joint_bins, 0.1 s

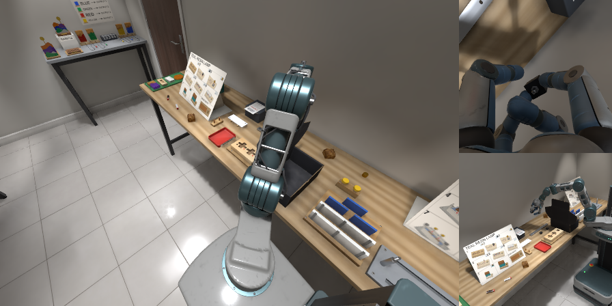R joints 51 11 18 93 1 32 21, 422 -616 194, 27 -53 -81, 3 -83 55, 0, tips 0 -37 157, 21 0 156, 0 -24 98, -20 0 156. Torso joints 587. Base. Camera 3 114 698, 53 -41 -74, -61 -79 0

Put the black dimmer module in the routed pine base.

123 124 125 130 138 133 105 0 128 128 128 128 128 128 128 128 128 128 128 128 128 128 128 128
